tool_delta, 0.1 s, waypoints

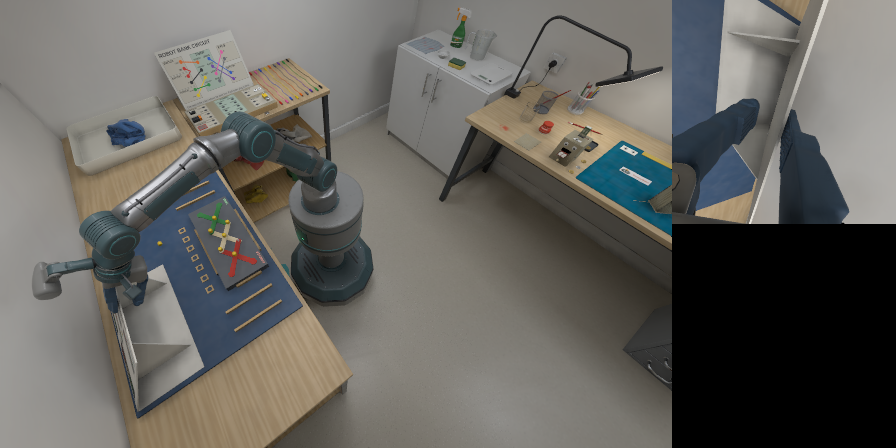R -568 683 225, -41 86 -29, -70 -50 -51, 32. Base. Camera 1778, -2 83 56, 100 2 0

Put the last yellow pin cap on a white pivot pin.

R500505499500500500500 B500500500
